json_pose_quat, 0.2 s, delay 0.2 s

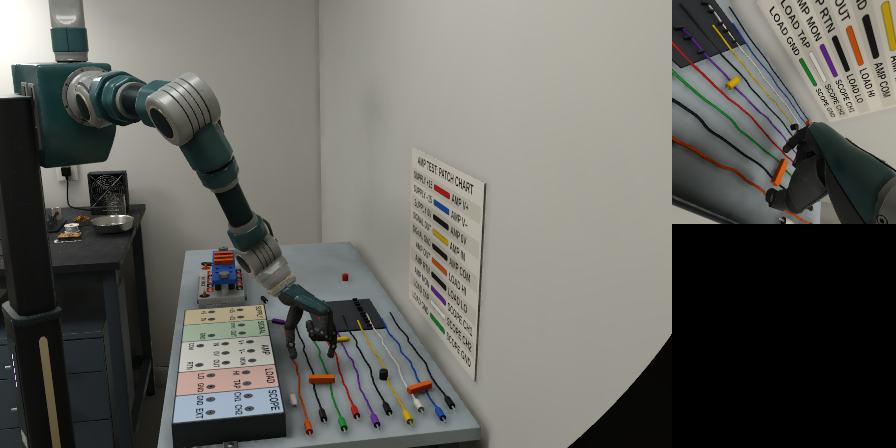R 268 -589 50, -19 -25 -95, 85 -52 -3, 38, tips 15 10 124, 15 83 126, 6 44 74, -10 40 66, -22 39 59. Base. Camera -447 -1554 627, 61 75 -26, 78 -63 -1
{"arm": {"position": [0.268, -0.589, 0.050], "rotation": [0.065, 0.860, 0.485, -0.146], "gripper": 0.038, "thumb": [0.015, 0.010, 0.124], "index": [0.015, 0.083, 0.126], "middle": [0.006, 0.044, 0.074], "ring": [-0.010, 0.040, 0.066], "little": [-0.022, 0.039, 0.059]}, "base": [0.000, 0.000, 0.000]}

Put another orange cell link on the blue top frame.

{"arm": {"position": [0.260, -0.625, 0.035], "rotation": [0.073, 0.885, 0.433, -0.154], "index": [0.015, 0.083, 0.125], "little": [-0.021, 0.039, 0.059]}}
